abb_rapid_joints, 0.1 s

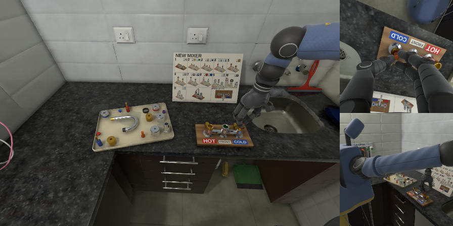R joints 131 65 -133 128 -74 13 51, 566 -405 108, -3 6 -100, -12 99 7, 1, tips 0 -14 177, 15 12 178, -15 7 176. Torso joints 659. Base. Head -6 44. Camera 136 -16 619, 72 -7 -70, -10 -99 0
MoveAbsJ [131.0,64.7,-132.7,127.5,-74.3,13.1,51.0], vmax, fine, tool0;
g_MoveTo 0.7;
Set_thumb [0.0,-13.9,176.9];
Set_index [15.2,11.7,178.4];
Set_middle [-15.2,7.0,176.4];
Set_torso [659.4];
Set_base [0.0,0.0,0.0];
Set_head [-5.9,43.9];

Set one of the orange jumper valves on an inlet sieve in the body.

MoveAbsJ [130.3,64.7,-132.7,127.5,-73.9,12.5,50.9], vmax, fine, tool0;
g_MoveTo 0.0;
Set_thumb [0.0,-9.0,175.2];
Set_index [15.2,6.7,176.4];
Set_middle [-15.2,6.7,176.2];
Set_base [0.0,0.1,0.0];
Set_head [-5.7,43.9];
